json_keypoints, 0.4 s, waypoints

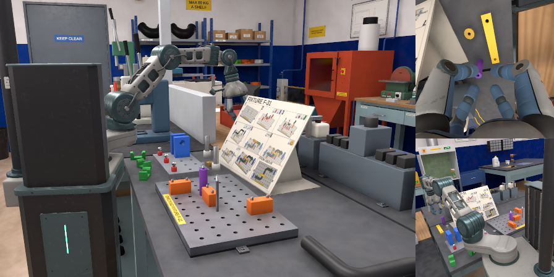R 388 -583 163, -5 -21 -98, 71 -69 11, 36, tips 0 -28 157, 28 0 157, 0 28 158, -28 0 158. Base. Camera -1099 -313 401, 97 -8 -22, -9 -100 -1
{"arm": {"points": [393.0, -557.9, 280.2, 367.3, -563.3, 159.8, 407.7, -602.3, 166.1], "thumb": [0.0, -28.0, 157.4], "index": [27.7, 0.0, 157.2], "middle": [0.0, 27.5, 157.6], "ring": [-27.7, 0.0, 157.6]}, "base": [0.0, 0.0, 0.000]}

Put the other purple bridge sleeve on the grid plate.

{"arm": {"points": [370.2, -611.9, 241.8, 343.9, -616.8, 121.5, 383.1, -657.3, 127.9], "thumb": [0.0, -27.6, 157.6], "index": [28.2, 0.0, 158.0], "middle": [0.0, 27.9, 157.7], "ring": [-28.1, 0.0, 157.7]}, "base": [0.0, 0.0, -0.001]}
